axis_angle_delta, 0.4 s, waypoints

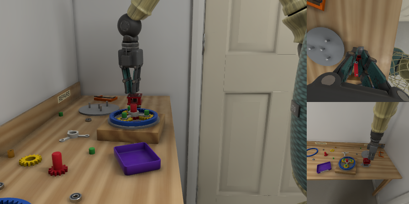R 690 -305 93, 0 -5 -100, -99 12 0, 13. Camera 392 642 295, 21 -94 -25, -98 -22 0

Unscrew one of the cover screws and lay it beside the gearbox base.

position: -1.0 0.7 0.0; rotation: -0.01 0.00 -1.00 55.4
